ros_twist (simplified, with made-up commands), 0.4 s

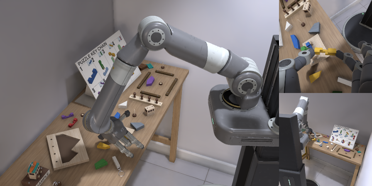R 523 -35 90, -31 -56 -77, -59 75 -31, 55, tips 0 -41 176, 30 94 176, 0 37 178, -30 96 176. Base. Camera 408 1078 1164, 3 -80 -60, -100 -4 0

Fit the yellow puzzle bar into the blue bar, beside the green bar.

twist: {linear: {x: 0.027, y: -0.069, z: 0.026}, angular: {x: -0.18, y: 0.59, z: 0.38}}
gripper: {position: 0.040}
thumb: {thumb_x: 0.000, thumb_y: 0.000, thumb_z: 0.000}
index: {index_x: 0.000, index_y: 0.000, index_z: 0.000}
middle: {middle_x: 0.000, middle_y: 0.000, middle_z: 0.000}
ring: {ring_x: 0.000, ring_y: 0.000, ring_z: 0.000}
cmd_vel: {linear: {x: 0.000, y: 0.000}, angular: {z: 0.000}}
